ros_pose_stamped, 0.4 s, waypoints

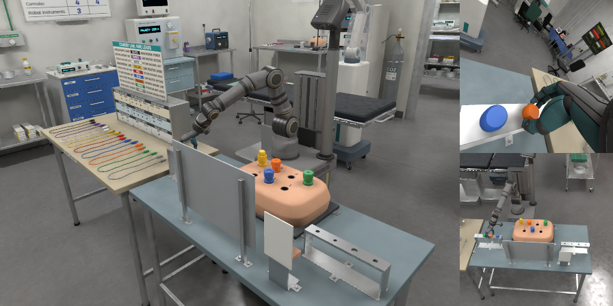R 515 -168 164, 0 0 -100, 71 -71 0, 31, tips 13 18 104, 20 61 105, 6 62 105. Base. Camera 1272 984 757, -60 -69 -40, -74 67 -4
pose: {position: {x: 0.5152, y: -0.1681, z: 0.1640}, orientation: {x: 0.924, y: 0.383, z: 0.002, w: 0.000}}
gripper: {position: 0.0310}
thumb: {thumb_x: 0.0128, thumb_y: 0.0177, thumb_z: 0.1044}
index: {index_x: 0.0205, index_y: 0.0612, index_z: 0.1054}
middle: {middle_x: 0.0055, middle_y: 0.0615, middle_z: 0.1049}
base: {forward: 0.0000, left: 0.0000, turn_left: 0.000}

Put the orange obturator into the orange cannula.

pose: {position: {x: 0.5152, y: -0.1681, z: 0.1642}, orientation: {x: 0.924, y: 0.383, z: 0.003, w: 0.001}}
gripper: {position: 0.0117}
thumb: {thumb_x: 0.0128, thumb_y: 0.0233, thumb_z: 0.1036}
index: {index_x: 0.0196, index_y: 0.0553, index_z: 0.1055}
middle: {middle_x: 0.0055, middle_y: 0.0578, middle_z: 0.1049}
base: {forward: 0.0000, left: -0.0002, turn_left: 0.000}
